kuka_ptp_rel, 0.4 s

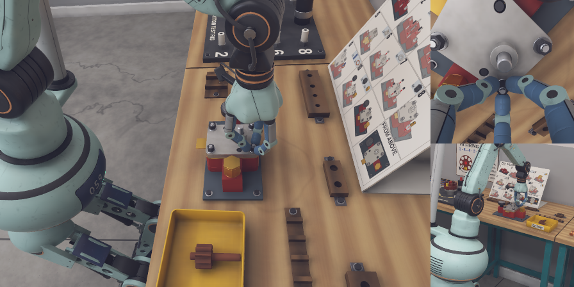R joints 3 12 106 1 51 -21, 434 -20 897, 0 1 -100, 96 29 1, 10, tips 0 -12 148, 11 7 148, -12 7 148. Torso joints 162. Base. Camera 467 -460 1359, -16 67 -72, 98 17 -7

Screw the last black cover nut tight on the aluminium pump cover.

PTP_REL {A1 -0.01, A2 -0.03, A3 0.06, A4 -0.01, A5 -0.07, A6 2.76}
GRIP(0.0)
SET_thumb({thumb_x 0.0, thumb_y 8.6, thumb_z -6.1})
SET_index({index_x -11.2, index_y -6.4, index_z -8.6})
SET_middle({middle_x 13.4, middle_y -7.8, middle_z -8.1})
